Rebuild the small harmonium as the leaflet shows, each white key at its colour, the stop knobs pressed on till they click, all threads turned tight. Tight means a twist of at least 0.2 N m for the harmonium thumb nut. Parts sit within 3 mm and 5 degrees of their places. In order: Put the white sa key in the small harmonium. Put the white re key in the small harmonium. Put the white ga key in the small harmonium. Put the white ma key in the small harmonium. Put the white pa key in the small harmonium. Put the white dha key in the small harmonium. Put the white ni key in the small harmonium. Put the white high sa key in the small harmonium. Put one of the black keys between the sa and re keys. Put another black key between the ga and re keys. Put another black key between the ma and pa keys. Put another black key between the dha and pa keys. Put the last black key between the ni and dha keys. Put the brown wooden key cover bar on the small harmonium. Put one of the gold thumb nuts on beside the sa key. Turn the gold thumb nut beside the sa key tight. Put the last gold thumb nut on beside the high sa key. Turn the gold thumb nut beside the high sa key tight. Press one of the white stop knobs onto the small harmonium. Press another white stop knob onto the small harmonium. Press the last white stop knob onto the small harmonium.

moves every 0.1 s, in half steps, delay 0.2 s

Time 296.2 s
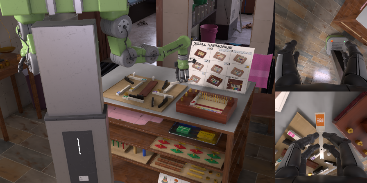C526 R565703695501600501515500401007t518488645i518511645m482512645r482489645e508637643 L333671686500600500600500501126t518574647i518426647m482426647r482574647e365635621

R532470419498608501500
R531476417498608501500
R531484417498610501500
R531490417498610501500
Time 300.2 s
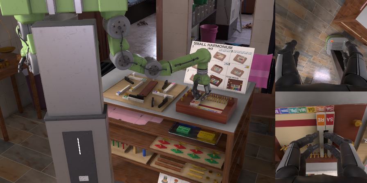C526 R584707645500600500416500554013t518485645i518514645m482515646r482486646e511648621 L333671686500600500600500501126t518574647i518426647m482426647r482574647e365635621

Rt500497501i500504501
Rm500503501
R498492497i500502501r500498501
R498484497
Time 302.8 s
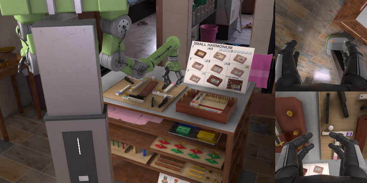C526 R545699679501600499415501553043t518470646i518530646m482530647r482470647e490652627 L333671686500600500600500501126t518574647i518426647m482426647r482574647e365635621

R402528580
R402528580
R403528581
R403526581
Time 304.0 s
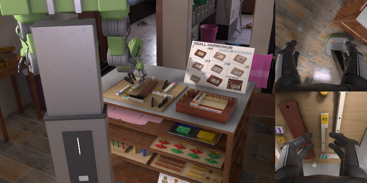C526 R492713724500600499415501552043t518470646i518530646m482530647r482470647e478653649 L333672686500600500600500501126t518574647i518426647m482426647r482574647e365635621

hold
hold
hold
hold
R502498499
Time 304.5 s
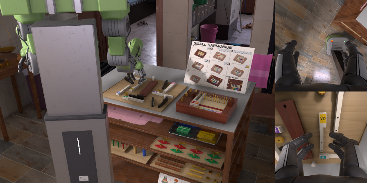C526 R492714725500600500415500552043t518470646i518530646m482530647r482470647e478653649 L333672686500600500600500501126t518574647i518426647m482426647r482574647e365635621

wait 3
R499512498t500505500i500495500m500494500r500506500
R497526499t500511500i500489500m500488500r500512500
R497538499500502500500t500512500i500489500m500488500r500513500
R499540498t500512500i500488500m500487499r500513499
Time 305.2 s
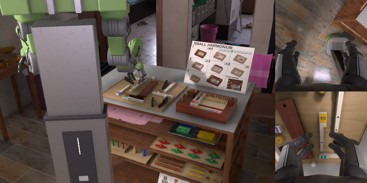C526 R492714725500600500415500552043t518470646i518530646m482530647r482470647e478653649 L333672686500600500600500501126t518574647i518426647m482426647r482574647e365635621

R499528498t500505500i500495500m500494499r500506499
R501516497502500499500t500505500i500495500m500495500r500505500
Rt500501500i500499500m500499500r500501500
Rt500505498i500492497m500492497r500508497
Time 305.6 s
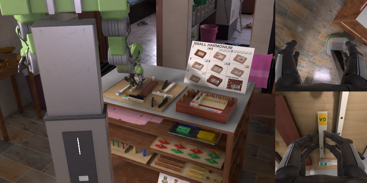C526 R491722725500600499415500553015t518485646i518516646m482515646r482485646e478655649 L333672686500600500600500501126t518574647i518426647m482426647r482574647e365635621

Rt500510496i500485494m500485494r500516494
Rt500511495i500484493m500484493r500516493
Rm500484493r500516493
hold
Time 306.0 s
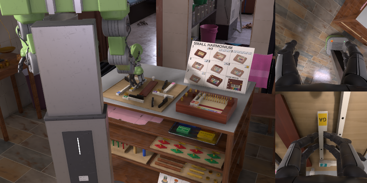C526 R491723725500600500415500553009t518488646i518512645m482512646r482488646e478655649 L333672686500600500600500501126t518574647i518426647m482426647r482574647e365635621

Ri500487495m500485494
Rr500514494
Rt500508497m500486494
hold
R499498498t500510496i500486494m500484493r500516493
R499490498t500511495i500485493m500483492r500518492
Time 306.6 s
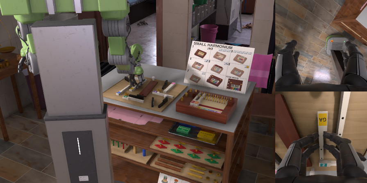C526 R491723725500600500415500553007t518488646i518512645m482512646r482489646e478655649 L333672686500600500600500501126t518574647i518426647m482426647r482574647e365635621

R501482497i500484493m500482492
R509474492t500511495
R521468481
R546466460
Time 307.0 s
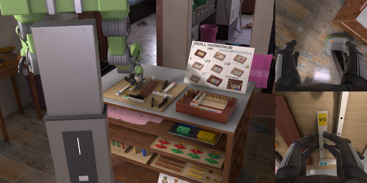C526 R491721725500600500415500553007t518489646i518512645m482512646r482489646e478655649 L333672686500600500600500501126t518574647i518426647m482426647r482574647e365635621

R568466443
R585466429
R592466422
R596466420
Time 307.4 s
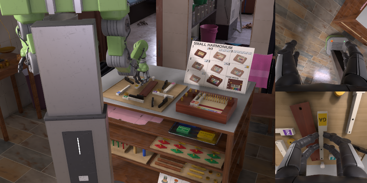C526 R502714716500600501415500553007t518489646i518512645m482512646r482489646e480656643 L333672686500600500600500501126t518574647i518426647m482426647r482574647e365635621

R596466420
R597468419
R597468419
R596468420
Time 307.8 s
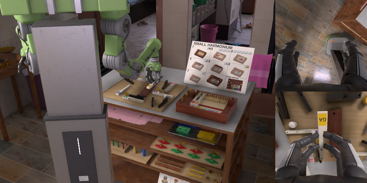C526 R522707699500600501415499553007t518489646i518512645m482512646r482489646e484656633 L333671686500600500600500501126t518574647i518426647m482426647r482574647e365635621

R596470420
R595474418
R597474419
R597476419
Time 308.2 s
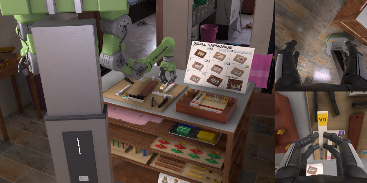C526 R542700682499600501415499553007t518489646i518512645m482512646r482489646e489653628 L333672686500600500600500501126t518574647i518426647m482426647r482574647e365635621

R597480419
R596484417
R595488418
R594496421
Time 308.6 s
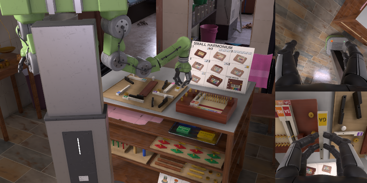C526 R563696665499600501415499553007t518489646i518512645m482512646r482489646e498649625 L333672686500600500600500501126t518574647i518426647m482426647r482574647e365635621

R589504424
R577512432
R562520445
R541524464
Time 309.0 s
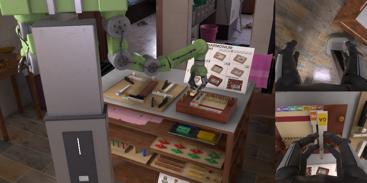C526 R582696648499600500415499553007t518489646i518512645m482512646r482489646e510645623 L333671686500600500600500501126t518574647i518426647m482426647r482574647e365635621

R523524480
R509518492
R501512497
hold
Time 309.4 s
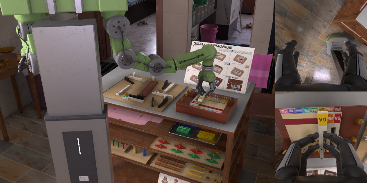C526 R591701642499600500415499553007t518489646i518512645m482512646r482489646e517645621 L334671686500600500600500501126t518574647i518426647m482426647r482574647e365635621

hold
hold
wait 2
R496498498
hold
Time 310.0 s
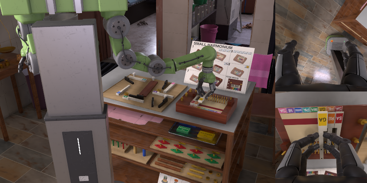C526 R590703642500600500415500553007t518489646i518512645m482512646r482489646e516645621 L333671686500600500600500501126t518574647i518426647m482426647r482574647e365635621

hold
R498496497
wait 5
R500502500
R500506500500498500500
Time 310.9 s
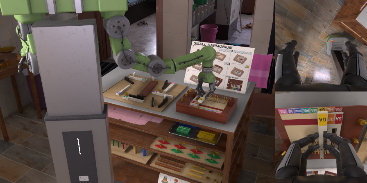C526 R590703641500600500415500553007t518489646i518512645m482512646r482489646e516646621 L333671686500600500600500501126t518574647i518426647m482426647r482574647e365635621

R500510500
R497512499
R496512498
R498512497
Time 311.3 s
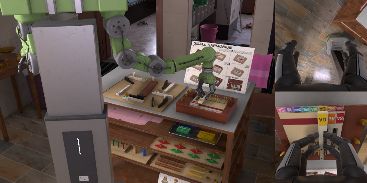C526 R591705642500600500415500552007t518489646i518512645m482512646r482489646e517646621 L333671686500600500600500501126t518574647i518426647m482426647r482574647e365635621

R499508498
R499504498
hold
hold
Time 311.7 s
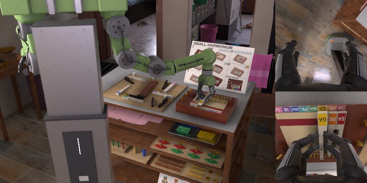C526 R590707642500600500415500552007t518489646i518512645m482512646r482489646e516647621 L333671686500600500600500501126t518574647i518426647m482426647r482574647e365635621

hold
Rt500506498i500492497m500491496r500510496
Rt500500501i500499500m500499500r500501500
Rt500499500i500501500m500501500r500499500
Rt500499500i500502500m500501500r500498500
Rt500498499i500502500m500502500
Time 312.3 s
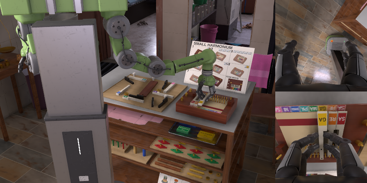C526 R590707642500600500415500552009t518487647i518513646m482513646r482488646e516647621 L333671686500600500600500501126t518574647i518426647m482426647r482574647e365635621

Rt500497500i500502500m500502500r500498500
Rt500495500i500505500m500505500r500494500
Rt500495500m500505500
Rt500496500r500495500
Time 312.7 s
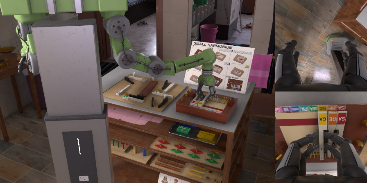C526 R590707642500600500415500552014t518485646i518515646m482515646r482486646e516647621 L333671686500600500600500501126t518574647i518426647m482426647r482574647e365635621

hold
R499492498i500501500
R499486498
R498482497
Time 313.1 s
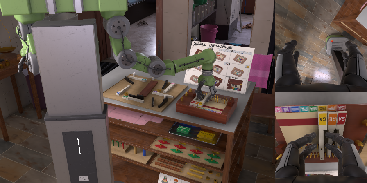C526 R590707642500600500415500552023t518480646i518519646m482519646r482480646e516647621 L333671686500600500600500501126t518574647i518426647m482426647r482574647e365635621

R496480498
R497482499
hold
hold
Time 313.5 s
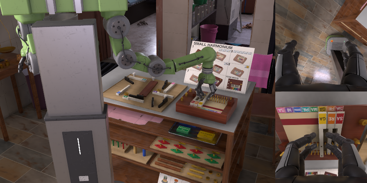C526 R590704642500600500415500552024t518480646i518520646m482519646r482480646e516646621 L333671686500600500600500501126t518574647i518426647m482426647r482574647e365635621

hold
R498496497t500504500i500497500m500496500r500504500
R500494500
R507492510r500504500
R514492524t500504500i500497500m500496500r500504500
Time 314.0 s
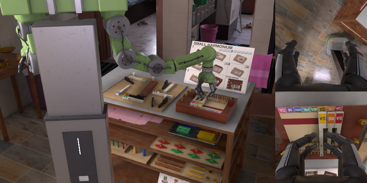C526 R590703642500600500415500552021t518482646i518519646m482518646r482481646e516646621 L333671686500600500600500501126t518574647i518426647m482426647r482574647e365635621

R526492547i500497500m500496500r500504500
R536492562t500504500i500497500r500504500
R532492556t500504500i500497500m500496500r500505500
R519494536t500504500i500497500m500496500r500505500
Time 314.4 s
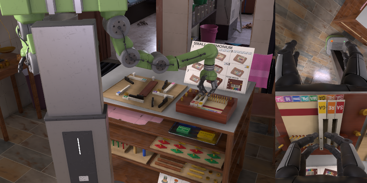C526 R594702647499600500415500552014t518486646i518516646m482514646r482485646e521643624 L333671686500600500600500501126t518574647i518426647m482426647r482574647e365635621

R507496514t500504500i500497500m500496500r500505500
Rt500504500i500497500m500496500r500505500
Rt500504500i500497500m500496500r500505500
Rt500504500i500497500m500496500
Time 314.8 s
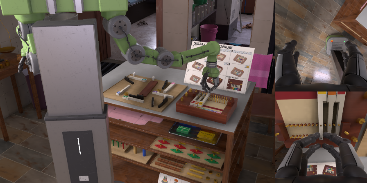C526 R599701656499600500415500552005t518491646i518512646m482509646r482491647e527638629 L334671686500600500600500501126t518574647i518426647m482426647r482574647e365635621

Ri500496501m500496501
R500506500m500496500
R500514500t500501500i500495500
R498518497t500503499i500495498m500493497r500507497
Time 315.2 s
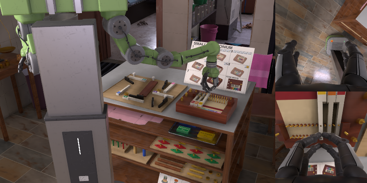C526 R599701656500600500415500552000t518495646i518509646m482507647r482494647e527638629 L333671686500600500600500501126t518574647i518426647m482426647r482574647e365635621

R498516497t500512494i500483491m500481490r500519490
R498512497t500507497i500491496m500489495r500512495
R499508498t500508496i500489495m500487494r500513494
R499506498t500518490i500475485m500474484r500527484
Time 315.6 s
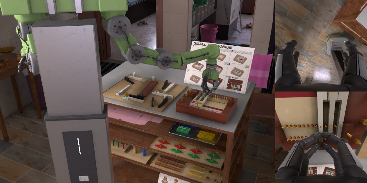C526 R599705656500600500415500552000t518495647i518507647m482505647r482494647e527639629 L333671686500600500600500501126t518574647i518426647m482426647r482574647e365635621

Rt500527483i500463474m500462472r500538472
R497492499i500463473r500538472
R497484499t500527482
R498474497
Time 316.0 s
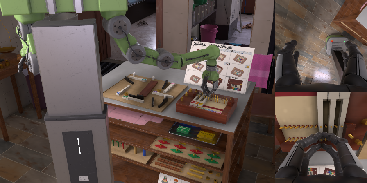C526 R599707656500600500415500552000t518495646i518508647m482505646r482495646e527640629 L333671686500600500600500501126t518574647i518426647m482426647r482574647e365635621

R498468497
R499476498
R499488498
hold
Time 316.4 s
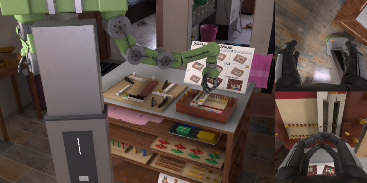C526 R599702656500600500415500552000t518495646i518508647m482505646r482495646e527639629 L333671686500600500600500501126t518574647i518426647m482426647r482574647e365635621

hold
hold
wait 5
R499508498
R497516499
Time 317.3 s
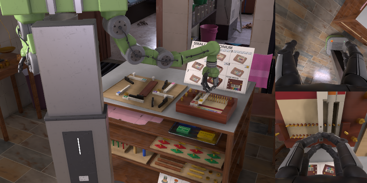C526 R599701656500600500415500552000t518495646i518508647m482505646r482495646e527638629 L333671686500600500600500501126t518574647i518426647m482426647r482574647e365635621

R497518499
R499516498
R498512497
R498508497
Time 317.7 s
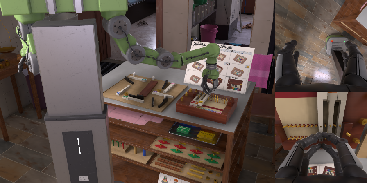C526 R599705656500600500415500552000t518495646i518508647m482505646r482495646e527639629 L333671686500600500600500501126t518574647i518426647m482426647r482574647e365635621

R499504498
hold
R499492498
R498486497
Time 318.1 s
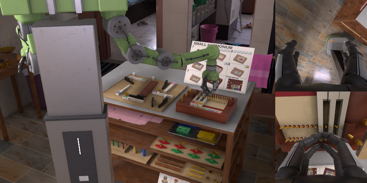C526 R599707656500600500415500552000t518495646i518508647m482505646r482495646e527640629 L333671686500600500600500501126t518574647i518426647m482426647r482574647e365635621

R498476497e497490499
R499468498e500486500
R499474498e501490502
R496488498e500496500 Le500502500
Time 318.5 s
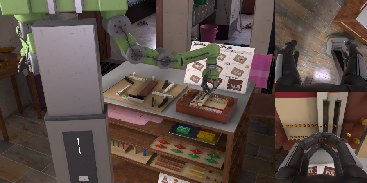C526 R599703656500600500415500552000t518495646i518508647m482505646r482495646e527639629 L333671686500600500600500501126t518574647i518426647m482426647r482574647e365635621

hold
R499498498
hold
hold
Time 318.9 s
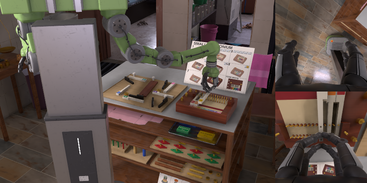C526 R599701656500600500415500552000t518495646i518508647m482505646r482495646e527638629 L333671686500600500600500501126t518574647i518426647m482426647r482574647e365635621

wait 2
R499498498
R499500498
R497500499
R497500499
R497502499
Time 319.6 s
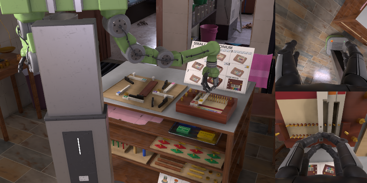C526 R599701656500600500415500552000t518495646i518508647m482505646r482495646e527638629 L333671686500600500600500501126t518574647i518426647m482426647r482574647e365635621

R499504498
R499504498
hold
hold
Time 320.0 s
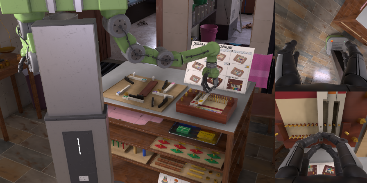C526 R599702656500600500415500552000t518495646i518508647m482505646r482495646e527638629 L333671686500600500600500501126t518574647i518426647m482426647r482574647e365635621

hold
R499504498
R499510498
R499512498
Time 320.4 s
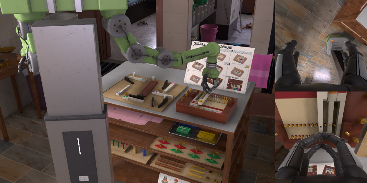C526 R599703656500600500415500552000t518495646i518508647m482505646r482495646e527638629 L333671686500600500600500501126t518574647i518426647m482426647r482574647e365635621

R499510498
R497510499
R497508499
hold
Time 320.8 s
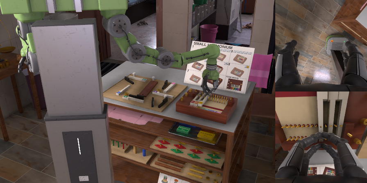C526 R599706656500600500415500552000t518495646i518508647m482505646r482495646e527638629 L333671686500600500600500501126t518574647i518426647m482426647r482574647e365635621

R499500498
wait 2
Rt500526483m500463473r500537473
Rt500517488i500473482m500473482r500527482
Rt500499497i500494494m500496495r500504495
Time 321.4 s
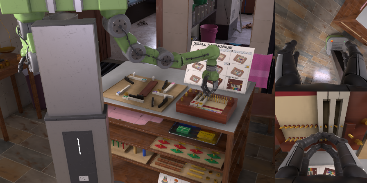C526 R599707656500600500415500552000t518495646i518508647m482505646r482495646e527639629 L333671686500600500600500501126t518574647i518426647m482426647r482574647e365635621

Rt500486500i500510499m500513500r500487500
Rt500485501i500514501m500515501r500485501
hold
Rt500495501i500507501m500507501
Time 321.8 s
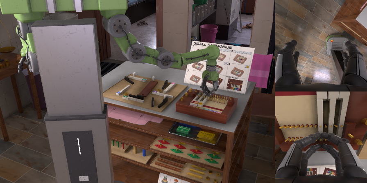C526 R599707657500600500415500552005t518488645i518510645m482509645r482491645e527639629 L333671686500600500600500501126t518574647i518426647m482426647r482574647e365635621

Rr500497500
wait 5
R498496497
R498494497
R499490498
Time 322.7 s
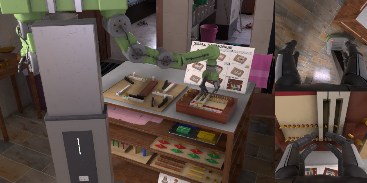C526 R599707656500600500415500552024t518480647i518520646m482520647r482480647e527639629 L333671686500600500600500501126t518574647i518426647m482426647r482574647e365635621

R497484499
R497482499
R499482498
hold
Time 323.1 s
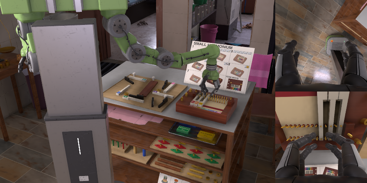C526 R599705656500600500415500552024t518480647i518520646m482520647r482480647e527639629 L333671686500600500600500501126t518574647i518426647m482426647r482574647e365635621

R499494498
hold
hold
R499486498t500495500i500506500m500506500r500495500
R496474498
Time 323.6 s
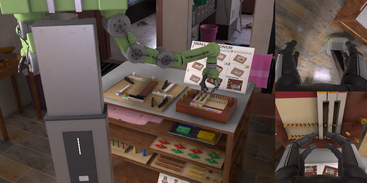C526 R599703656500600500415500552024t518480647i518520646m482520647r482480647e527638629 L333671686500600500600500501126t518574647i518426647m482426647r482574647e365635621

R486466500500504500500r500495500
R471468503500510500500
R443474509500522500500
R415482513500534500500
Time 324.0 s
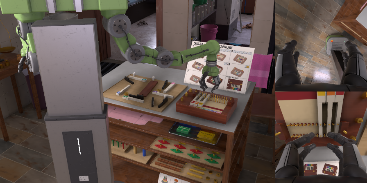C526 R598699656500600500415500553034t518475647i518525646m482525647r482476647e526638629 L333671686500600500600500501126t518574647i518426647m482426647r482574647e365635621

R394490517500542500500
R383496520499546503500
R382504521499546503500
R380510522499548503500
